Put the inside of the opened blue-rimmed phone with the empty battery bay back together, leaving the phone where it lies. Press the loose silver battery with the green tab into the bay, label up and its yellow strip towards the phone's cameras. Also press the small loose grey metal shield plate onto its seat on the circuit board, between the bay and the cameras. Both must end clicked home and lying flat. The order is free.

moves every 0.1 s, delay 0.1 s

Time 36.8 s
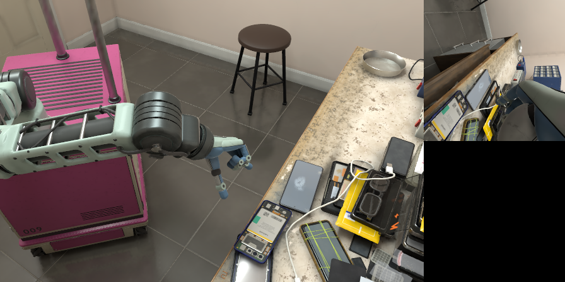C543 R514631363547579462554508584059t513490603i513586605m505537562r492534555l482533550e380619369

hold
hold
hold
hold
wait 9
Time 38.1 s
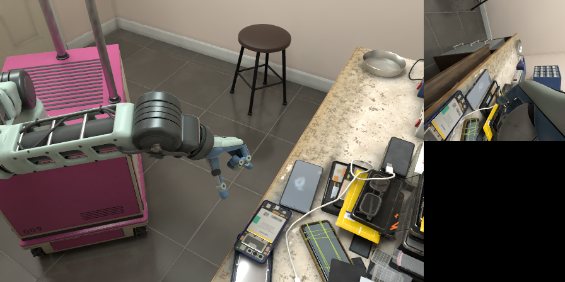C543 R514631363547579462554508584059t513490603i513586605m505537562r492534555l482533550e380619369

hold
hold
hold
hold
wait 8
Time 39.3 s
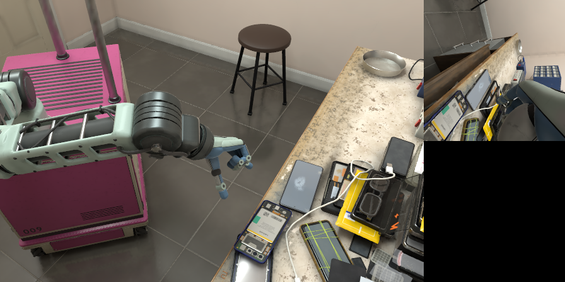C543 R514631363547579462554508584060t513490603i513587604m505537562r492534555l482533550e380619369

hold
hold
hold
hold
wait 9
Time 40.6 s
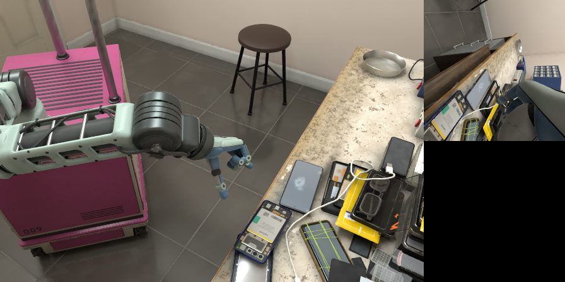C543 R514631363547579462554508584060t513490603i513588604m505537562r492534555l482533550e380619369

hold
hold
hold
hold
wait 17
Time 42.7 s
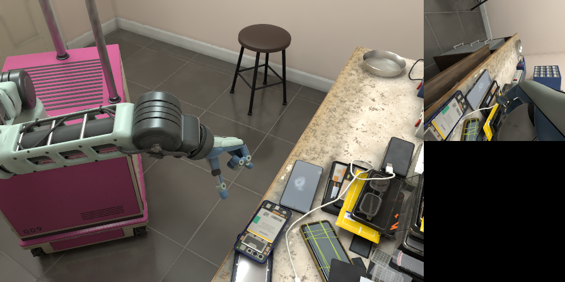C543 R514631363547579462554508584060t513490603i513588604m505537562r492534555l482533550e380619369

hold
hold
hold
hold
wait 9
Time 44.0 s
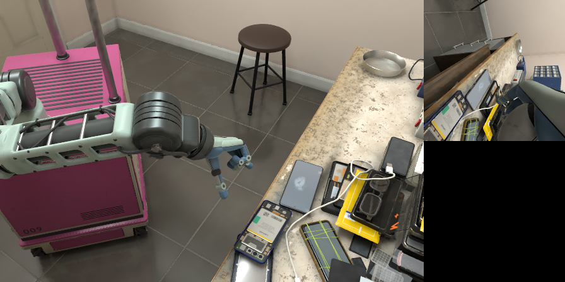C543 R514631363547579462554508584060t513490603i513588604m505537562r492534555l482533550e380619369

hold
hold
hold
hold
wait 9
